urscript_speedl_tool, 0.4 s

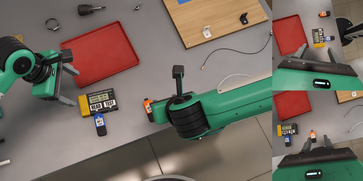R 84 824 259, -14 89 44, 96 0 29, 44. L -165 804 290, 44 90 0, -3 1 -100, 77. Camera 1740, 1 94 33, 100 -1 0

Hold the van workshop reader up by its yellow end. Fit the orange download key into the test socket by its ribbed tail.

speedl(in_tool([-0.072, -0.063, 0.086, 0.04, 0.10, -0.10]), a=5) # right
rq_move(152) # right
speedl(in_tool([-0.033, 0.035, 0.129, 0.23, 0.13, -0.50]), a=5) # left
rq_move(77) # left
